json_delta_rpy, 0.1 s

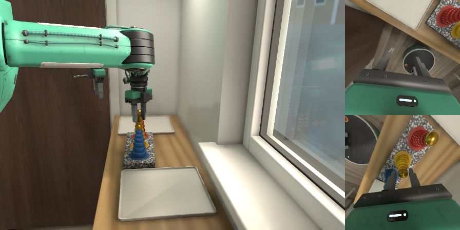R 561 162 150, 0 0 -100, 86 52 0, 35. L 429 414 202, 0 0 -100, 9 -100 0, 70. Base. Camera 304 -922 516, 33 89 -30, 94 -34 2

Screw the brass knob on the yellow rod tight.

{"right": {"rotation": {"roll": 0.0, "pitch": 0.0, "yaw": 12.6}}}
